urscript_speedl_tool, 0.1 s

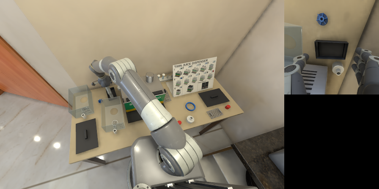R -291 840 634, 9 99 5, -37 -1 93, 144, tips 0 -85 176, 30 83 178, 0 83 178, -30 82 178. Base. Camera 920, 0 82 57, 100 0 0

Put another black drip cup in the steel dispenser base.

speedl(in_tool([0.008, 0.000, 0.093, 0.00, 0.00, 0.00]), a=5)
rq_move(14)
set_thumb([0.000, 0.000, 0.000])
set_index([0.000, 0.000, 0.000])
set_middle([0.000, 0.000, 0.000])
set_ring([0.000, 0.000, 0.000])
set_base([0.000, 0.000, 0.00])
